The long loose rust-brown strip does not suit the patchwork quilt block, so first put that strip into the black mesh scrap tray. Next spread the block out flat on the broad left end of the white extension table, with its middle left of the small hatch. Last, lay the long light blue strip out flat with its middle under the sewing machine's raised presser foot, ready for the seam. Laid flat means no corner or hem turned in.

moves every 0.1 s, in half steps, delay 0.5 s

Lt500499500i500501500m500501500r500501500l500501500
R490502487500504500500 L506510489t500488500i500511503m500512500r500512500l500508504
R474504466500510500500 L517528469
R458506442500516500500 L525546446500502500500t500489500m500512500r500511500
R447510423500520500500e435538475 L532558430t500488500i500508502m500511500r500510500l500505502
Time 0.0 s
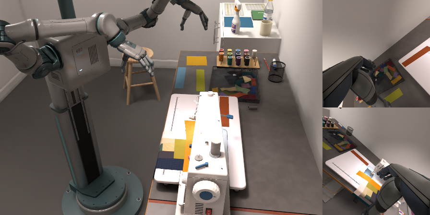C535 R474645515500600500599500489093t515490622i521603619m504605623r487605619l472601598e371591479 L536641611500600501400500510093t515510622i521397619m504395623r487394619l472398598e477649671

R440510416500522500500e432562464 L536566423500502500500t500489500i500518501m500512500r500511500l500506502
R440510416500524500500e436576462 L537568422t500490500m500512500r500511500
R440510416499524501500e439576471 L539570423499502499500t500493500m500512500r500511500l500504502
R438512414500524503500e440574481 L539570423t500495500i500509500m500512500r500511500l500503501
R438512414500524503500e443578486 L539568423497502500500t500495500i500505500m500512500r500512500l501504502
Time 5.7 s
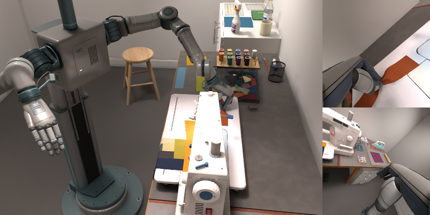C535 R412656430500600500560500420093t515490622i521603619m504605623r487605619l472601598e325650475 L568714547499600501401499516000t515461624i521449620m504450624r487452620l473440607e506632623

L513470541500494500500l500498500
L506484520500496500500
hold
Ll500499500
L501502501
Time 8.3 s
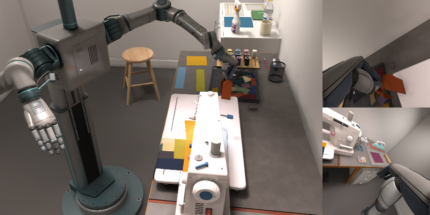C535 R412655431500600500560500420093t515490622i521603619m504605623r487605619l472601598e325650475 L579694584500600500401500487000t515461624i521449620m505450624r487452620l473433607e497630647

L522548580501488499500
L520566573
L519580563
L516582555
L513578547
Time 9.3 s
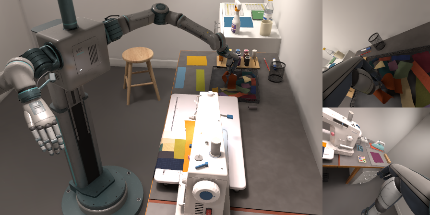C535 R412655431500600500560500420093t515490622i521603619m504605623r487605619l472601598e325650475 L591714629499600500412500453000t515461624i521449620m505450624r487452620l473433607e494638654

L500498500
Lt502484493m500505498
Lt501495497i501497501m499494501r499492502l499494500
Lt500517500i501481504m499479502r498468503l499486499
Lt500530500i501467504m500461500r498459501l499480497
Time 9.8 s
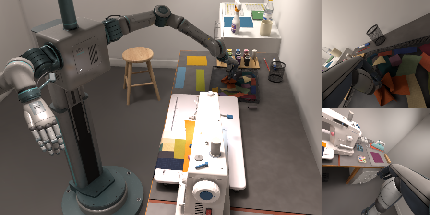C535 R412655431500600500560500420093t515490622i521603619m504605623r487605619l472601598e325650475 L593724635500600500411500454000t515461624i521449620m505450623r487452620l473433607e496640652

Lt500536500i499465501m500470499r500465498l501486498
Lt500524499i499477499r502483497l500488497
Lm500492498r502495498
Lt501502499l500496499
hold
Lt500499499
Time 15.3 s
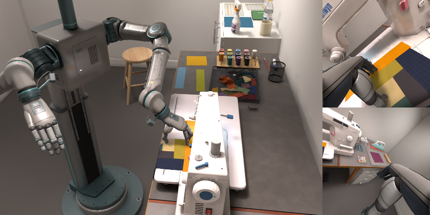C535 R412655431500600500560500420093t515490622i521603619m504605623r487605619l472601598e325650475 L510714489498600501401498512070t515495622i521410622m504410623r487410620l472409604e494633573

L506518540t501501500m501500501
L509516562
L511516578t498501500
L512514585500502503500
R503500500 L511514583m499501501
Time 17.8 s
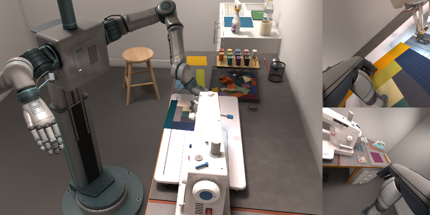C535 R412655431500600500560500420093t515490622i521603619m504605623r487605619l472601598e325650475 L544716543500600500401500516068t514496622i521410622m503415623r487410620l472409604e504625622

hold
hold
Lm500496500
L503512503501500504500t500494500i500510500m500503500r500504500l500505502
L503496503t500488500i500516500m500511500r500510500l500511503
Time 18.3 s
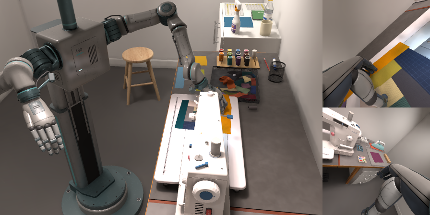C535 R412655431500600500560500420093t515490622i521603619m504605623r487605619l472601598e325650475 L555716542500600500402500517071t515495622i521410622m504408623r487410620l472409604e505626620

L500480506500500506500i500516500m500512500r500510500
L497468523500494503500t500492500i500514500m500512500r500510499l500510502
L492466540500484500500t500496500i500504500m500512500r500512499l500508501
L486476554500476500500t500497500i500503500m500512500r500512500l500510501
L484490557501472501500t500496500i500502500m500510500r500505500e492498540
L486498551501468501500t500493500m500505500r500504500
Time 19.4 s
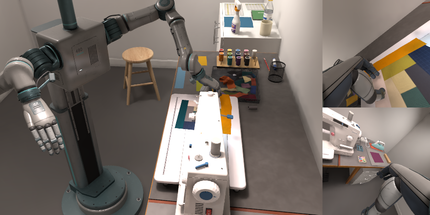C535 R412655431500600500560500420093t515490622i521603619m504605623r487605619l472601598e325650475 L552709555498600500400498498034t515480622i521431623m504431623r488430619l472429608e503623630

L474500581501462501500t500497499m500501500e481516554
L475500579503462500500t500501500m500499500e481518548
L475500579503462500500
L475502577503464500500
L477504567503464500500
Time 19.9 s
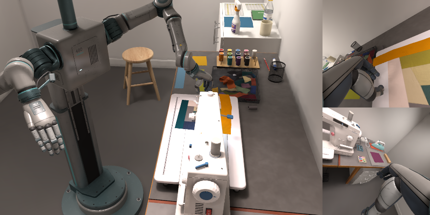C535 R412655431500600500560500420093t515490622i521603619m504605623r487605619l472601598e325650475 L546709572498600500407498464025t515472622i521433623m504433623r488432619l472430608e500622638

L479506558501464501500
L485506547501472501500
L488508535501482501500
L490508530503488500500
L490508530503488500500
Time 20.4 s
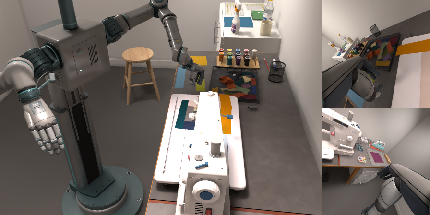C535 R412655431500600500560500420093t515490622i521603619m504605623r487605619l472601598e325650475 L539708593499600500424499435025t515472621i521433623m504432623r488432619l472430608e494628653

L489508526501490501500e487516516
L486510526500488500500e494466500
L482518538500484500500e501386467
L479522553501478501500e502340429
L476524558501474501500e500344397
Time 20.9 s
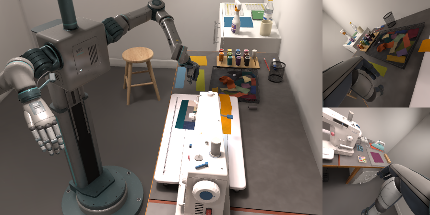C535 R412655431500600500560500420093t515490622i521603619m504605623r487605619l472601598e325650475 L535710604499600500439500420025t515473621i521433623m504432623r488432619l472430608e489634660

L478524554501472501500e503372366
L481524551501472501500e503406357
L482524544500470500500e506448374
L482526544500468500500e509478400
L482530544500472500500e513500424
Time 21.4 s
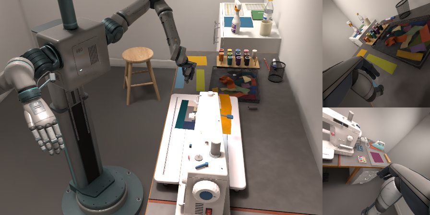C535 R412656431500600500560500420093t515490622i521603619m504605623r487605619l472601598e325650475 L531715615499600500452499412025t515473621i521433623m504432623r488432619l472430608e488616655

L481540545500480500500e518516436
L481540543500488500500e519522443
L488532530500492500500e515522456
L494520514e511516472
L499508504500498500500
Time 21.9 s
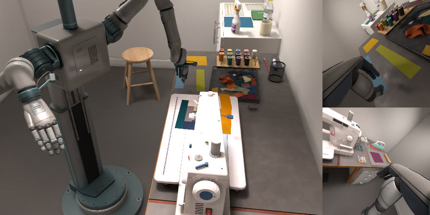C535 R412656431500600500560500420093t515490622i521603619m504605623r487605619l472601598e325650475 L525722628499600500478500402025t515473621i521433623m504432623r488432619l472430608e489595622

hold
hold
L497500500
L497504503
L497510506
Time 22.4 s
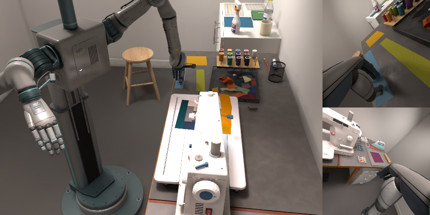C535 R412655431500600500560500420093t515490622i521603619m504605623r487605619l472601598e325650475 L522730636499600500487499401025t515473621i521433623m504432623r488432619l472430608e493600609

L497512506
L499512501
L499510499i500498500r500503500l500502500
L499508499t500496499i500501500m499500500r500505500l500505500
Lt501491498i500503500m500502500
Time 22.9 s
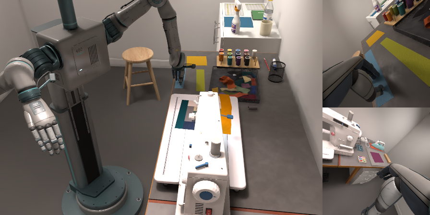C535 R412656431500600500560500420093t515490622i521603619m504605623r487605619l472601598e325650475 L522730636499600499487499401025t515473621i521433623m504432623r488432619l472430608e494600608

L500506500t501489497i500505499
Lm500502500
Lt499507502i500498500m500498501r500496500l501495500
Li500496501
Li500495502m500496502r500496500l500496500
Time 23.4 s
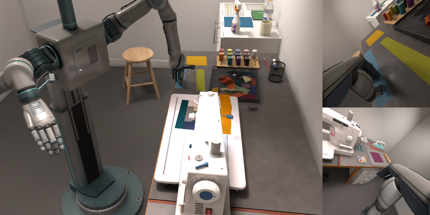C535 R412656430500600500560500420093t515490622i521603619m504605623r487605619l472601598e325650475 L521732636499600500487500401024t515471621i521432623m504433622r488435619l472433608e495602606

Li500496501e500504489
Lt500498501i501500500m500502501r500504500l500505500
Li500506499m500503501
L500508500499498499500m500504501r500505500l500505500e501506484
Lt500495500m500505500r500505500l500505500
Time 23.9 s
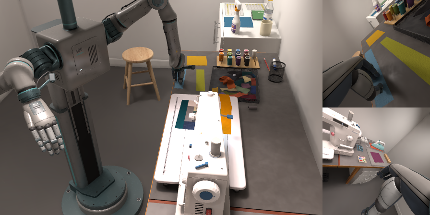C535 R412656431500600500560500420093t515490622i521603619m504605623r487605619l472601598e325650475 L521732637499600500487500401020t515469621i521434622m504434622r488433619l473431608e495602606

Lm500505500r500505500l500505500
Lt500495500i500501500m500505500r500505500l500505500
Lt500495500m500504500r500505500l500505500
Lt500495500m500504500r500505500l500505499
Lt501494499i500503499m500504500r500505500l500506499
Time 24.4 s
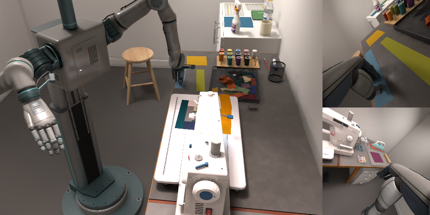C535 R412655431500600500560500420093t515490622i521603619m504605623r487605619l472601598e325650475 L521731636500600500488500401017t515469622i521439622m504437623r488437619l472435608e494602603

Lt501493499i500504499m500504500r500505500
Lm500504500r500505500l500501500
Lt500493499i500498500m500504500r500505500
Lt500494500m500504500r500504500l500504499
Lt500494500i500497501m500504500l500504499
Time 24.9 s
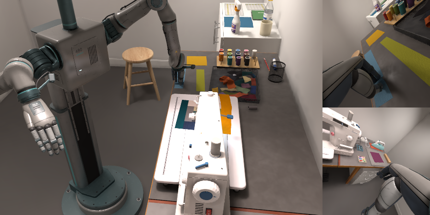C535 R412656430500600500560500420093t515490622i521603619m504605623r487605619l472601598e325650475 L521731636500600499488499401009t514466623i521440622m504444623r487445619l472443607e494602603

Lt500499500i500496501l500504499
Lt501494498m500502499r500496500l500498501
L500506503t501488495i500502499m500504498r500497500l500498501
L500484500t502484494i500505499m500504498e489488483
L503456494501502501500e469466472
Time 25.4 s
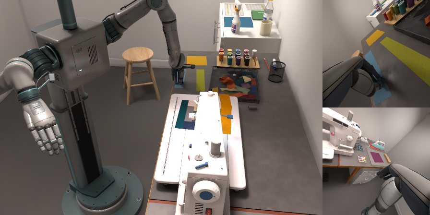C535 R412656430500600500560500420093t515490622i521603619m504605623r487605619l472601598e325650475 L521731636500600499488499401001t515462622i521441622m504450623r487452619l472448607e494602603

L510424479501508499500e447444468
L515406465501514499500i500503499m501506497r500501500e432434469
L522406452500516500500l501501500e429438481
L526412445500516500500e435444506
L532416439501520501500
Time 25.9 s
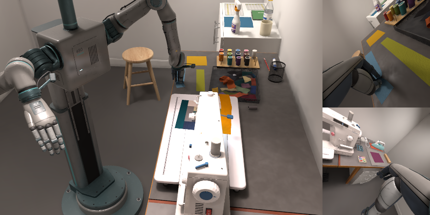C535 R413655431500600500560500420093t515490622i521603619m504605623r487605619l472601598e325650475 L522729636499600499488499401000t517456621i521441622m504450624r487449619l472447607e493601601

L535418436500522503500
L536420435499520501500
L538420433499518499500e463476526
L538422433500518500500e471482524
L539422435500518500500e478486520
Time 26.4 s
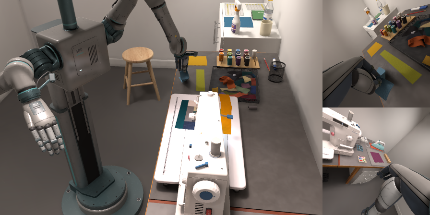C535 R412655431500600500560500420093t515490622i521603619m504605623r487605619l472601598e325650475 L527705624500600500475500403000t517455621i521441622m504449624r487450619l473448607e476585596

L539422435499518501500
L536422435499518501500
L531432443500516500500
L525446455499512499500e499498504
L515472476e501500507
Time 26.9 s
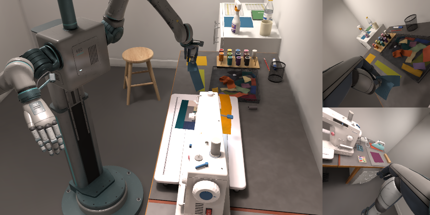C535 R412656431500600500560500420093t515490622i521603619m504605623r487605619l472601598e325650475 L537683607500600501458500409000t517455621i521441622m504449624r487450619l473448607e465577602

L506492494
hold
L500500500
hold
hold
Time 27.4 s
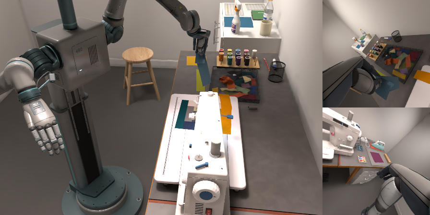C535 R412655430500600500560500420093t515490622i521603619m504605623r487605619l472601598e325650475 L545665592500600500446500416000t517455621i521441622m504449624r487450619l473448607e462575604

hold
hold
hold
hold
hold
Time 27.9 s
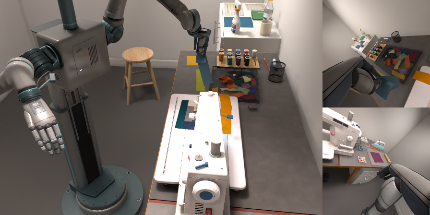C535 R412655431500600500560500420093t515490622i521603619m504605623r487605619l472601598e325650475 L545665592500600500446500416000t517455621i521441622m504449624r487450619l473448607e462575605

hold
hold
hold
hold
hold
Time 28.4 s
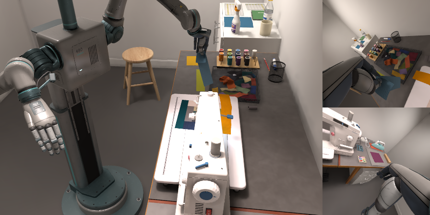C535 R412655431500600500560500420093t515490622i521603619m504605623r487605619l472601598e325650475 L545665592500600500446500416000t517455621i521441622m504449624r487450619l473448607e462575605

hold
hold
hold
hold
hold
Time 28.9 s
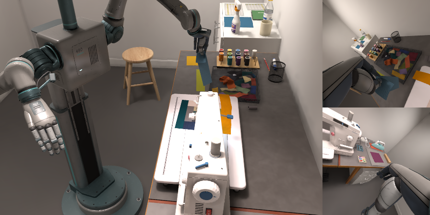C535 R412655431500600500560500420093t515490622i521603619m504605623r487605619l472601598e325650475 L545665592500600500446500416000t517455621i521441622m504449624r487450619l473448607e462575605

hold
hold
L511500474500510500500
L524498445500520500500
L535498419500530500500e530516484
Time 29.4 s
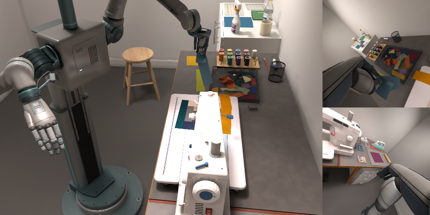C535 R412655431500600500560500420093t515490622i521603619m504605623r487605619l472601598e325650475 L545665592500600500446500416000t517455621i521441622m504449624r487450619l473448607e462575605

L543498405499536499500e537520486
L547498398496538499500e539524480
L546496396496538499500e539528477
L543496396497538500500e541532476
L544496398499538499500e541534476
L543498405497538497500
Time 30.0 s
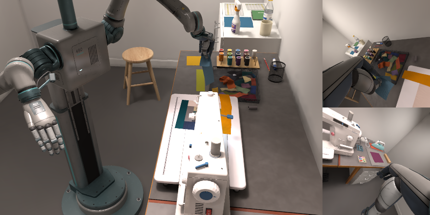C535 R412656431500600500560500420093t515490622i521603619m504605623r487605619l472601598e325650475 L551664579500600500433500426000t517455621i521441622m504449624r487450619l473448607e465577602

L537498413496538499500
L529500419496538499500
L525502418496536499500
L516506407496532499500
L503512397497530497500t499491496
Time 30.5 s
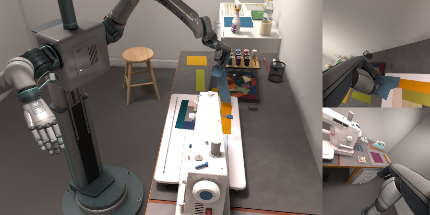C535 R412655431500600500560500420093t515490622i521603619m504605623r487605619l472601598e325650475 L563664551499600499411499454000t518455621i521441622m504450624r487450619l473448607e477585596

L475528405497530497500e505526469
L447542426494528497500e494504486
L423550461496516499500
L409556489496504499500
L404558507497498500500
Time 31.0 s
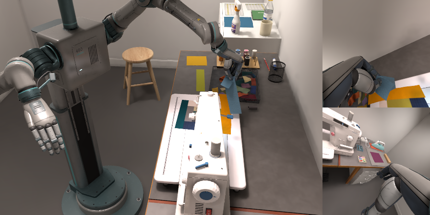C535 R412655431500600500560500420093t515490622i521603619m504605623r487605619l472601598e325650475 L569665527498600496401498485000t518455621i521440622m504450624r487450619l473448607e485596588

L404560512499496501500
L405560511499494501500e447474476
L407560506497494503500e447482471
L407558498501496504500e453494465
L408556485506498508500
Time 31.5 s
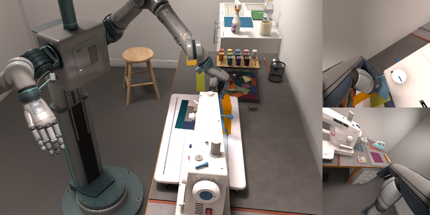C535 R412655431500600500560500420093t515490622i521603619m504605623r487605619l472601598e325650475 L552677514499600494400499500000t518455621i521440622m504450624r487450619l473448607e481595583

L415552467510498513500
L426552458513500513500
L447552465510500507500e512536467
L470554479504500499500e520534477
L490546493500500492500e514530480
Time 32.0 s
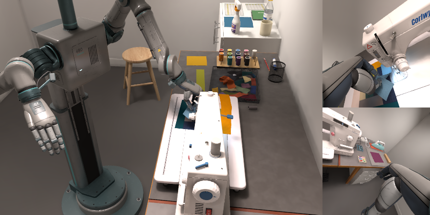C535 R412655431500600500560500420093t515490622i521603619m504605623r487605619l472601598e325650475 L526693515497600493400497496000t518455621i521440622m504450624r487450619l473448607e466589575

L499540499500500489500e504524479
L500534500500500489500e498522479
L500528500500500492500e496518482
L500522500501500493500e498516487
L501518501500500494500e503514491
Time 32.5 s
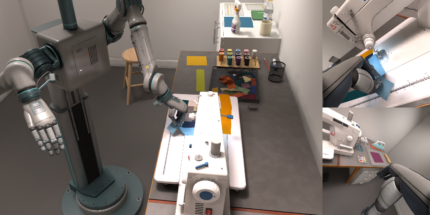C535 R412656431500600500560500420093t515490622i521603619m504605623r487605619l472601598e325650475 L511707508493600500400493495000t518455621i521440622m504450624r487450619l473448607e465596566

hold
hold
L500506500500500500500
hold
hold
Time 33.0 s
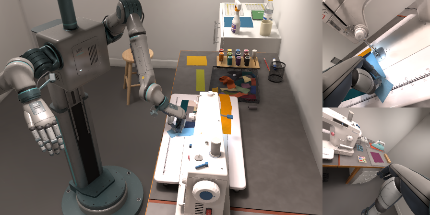C535 R412656431500600500560500420093t515490622i521603619m504605623r487605619l472601598e325650475 L511715508501600500400501495000t518455621i521440622m504450623r487450619l473448607e466602561

L500508500
hold
L500510500m500505498
hold
hold
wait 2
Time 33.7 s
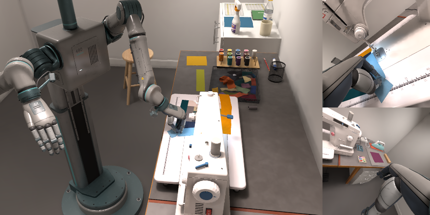C535 R412655431500600500560500420093t515490622i521603619m504605623r487605619l472601598e325650475 L512715508503600500400503495000t518455621i521440622m504451623r487450619l473448607e466603561

L499514501501500501500t499494497i500502499m501501499r500498500l499498501
L499518501t498507500i500494501m500489501r500490501l499491501e514512500
L500518500t497523502i500485501m499474503r499473502l498479501e520512503
Lt497528502i500483501m500472501r500473501l500477500e518512504
L501516501t497530502i500484500m500473501r500482499l500485500
L503518503t498526501i500490500m501478500l501491499e520510505
L500516503501500504500t498524501i500496500m501483500l501495499e524510507
Lt499518502i500499500m500493501r500503499l501499500e520510505
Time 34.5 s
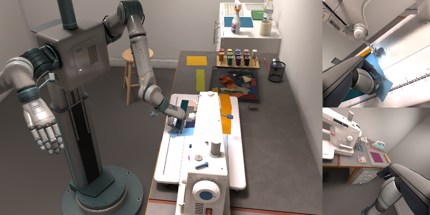C535 R412655431500600500560500420093t515490622i521603619m504605623r487605619l472601598e325650475 L512716508503600500400503495000t518455619i521438622m504450621r487445620l472443607e467603561

L499516501t500503502i500504500m500503501r500505500l501503500
L499516501t500493501i500507500m500508501
Lt501490500i500507500m500508500
L500518503
Lt501492500i500503500m500504500r500502500l500501500
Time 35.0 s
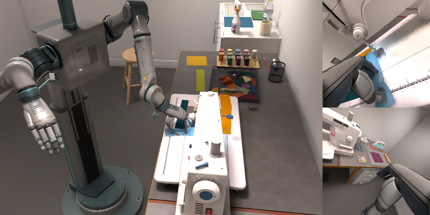C535 R412655431500600500560500420093t515490622i521603619m504605623r487605619l472601598e325650475 L513716507502600500400502495048t515482620i521420623m505419622r487422620l472422607e471604563

L503516503i500503499m500504500r500504500l500504500
L503516503t500498501i500502500r500505500l500505500
L503516503500500503500t500500501
Lt500502501m500501501r500503500
L503518503l500502500
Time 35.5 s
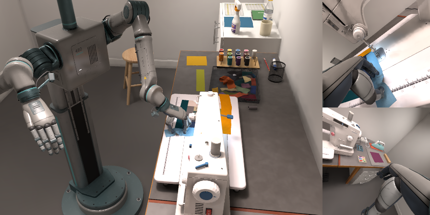C535 R412655431500600500560500420093t515490622i521603619m504605623r487605619l472601598e325650475 L513716507502600500400502495035t515476620i521428623m504426622r487427620l473426607e473605564

L503518503i500499500m500501501r500502500
Ll500502500
Lt499501501
hold
L499518501503500503500
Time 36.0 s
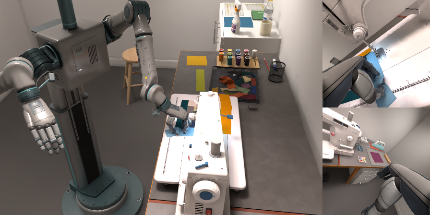C535 R412655431500600500560500420093t515490622i521603619m504605623r487605619l472601598e325650475 L513716507501600500400501495031t516476621i521431623m504430622r487433620l473431607e473604564

L501516499503502503500t499503501i500497500m500496501r500496500l499497500
L501516496501506504500t499506501i500493500m500492501r500490500l500493500
L501516493501508504500t500508501i500491500m500488501r500487500l500487499
L501516490501508504500i500491500m500488501l501490499
L500516489501508501500t501508501i500492500m500488501r500493500
L501516487501510501500t502507501i500494500m500490501
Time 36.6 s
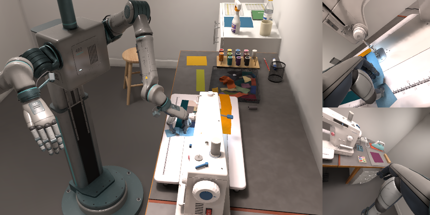C535 R412655431500600500560500420093t515490622i521603619m504605623r487605619l472601598e325650475 L514716507501600500400501495031t516477621i521430623m504431622r487434620l473433607e474605564

L501514487500510503500t503507501m500492501
L501514487500510503500m500494501
L501514487499510501500t504505501
L501514487499510501500t503499500i500503500m500498501r500505500l499502501
L500516489500508503500t503492499i500506500m500501500
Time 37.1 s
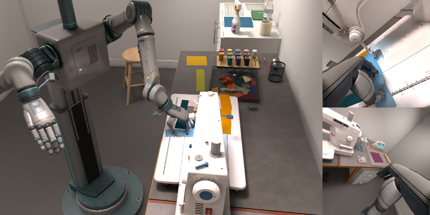C535 R412655431500600500560500420093t515490622i521603619m504605623r487605619l472601598e325650475 L514716505500600501400500501045t513482621i521421623m504423622r487421620l473420606e475605565

L500514489500506503500t503487498i500509500m500502500
Lt502489499m500502501l500502500
Lt501495500i500505500r500502500
Lt500500501m500502501r500504500l500503500
L496514501t500502501r500505500l500504501
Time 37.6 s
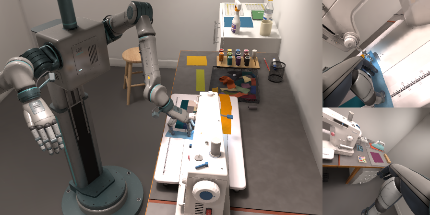C535 R412655431500600500560500420093t515490622i521603619m504605623r487605619l472601598e325650475 L515716502500600501401499511053t513486622i521418623m504419622r487420620l473420607e476606565

Lm501502501
Lt500502500l500503500
L496514501500500500500t500505501i501499501m501500501r500497500l500498500
Lt499511501i501493501m500495501r500490500l500491499
L496514501500500500500t499514501i501490500m500492500r500488500l500487498
